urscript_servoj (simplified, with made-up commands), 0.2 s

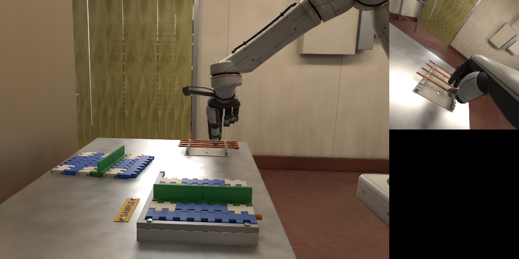R joints 14 23 105 -82 68 96, 589 -316 57, 0 -24 -97, 0 -97 24, 11, tips 21 50 177, 34 82 178, 9 82 178, -14 57 93, -30 56 84. Torso joints 452. Base. Camera 612 892 315, 4 -98 -19, -100 -4 2
servoj([0.2421, 0.4022, 1.8337, -1.4236, 1.1789, 1.6839])
rq_move(234)
set_thumb([0.021, 0.050, 0.177])
set_index([0.034, 0.082, 0.178])
set_middle([0.009, 0.082, 0.178])
set_ring([-0.014, 0.057, 0.093])
set_little([-0.030, 0.056, 0.084])
set_torso([0.452])
set_base([0.000, 0.000, 0.0000])

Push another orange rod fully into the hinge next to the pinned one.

servoj([0.2421, 0.4133, 1.8411, -1.4308, 1.1690, 1.7068])
set_thumb([0.021, 0.051, 0.177])
set_index([0.034, 0.083, 0.178])
set_middle([0.009, 0.083, 0.177])
set_ring([-0.014, 0.057, 0.094])
set_little([-0.029, 0.056, 0.085])
set_base([0.000, 0.000, -0.0001])
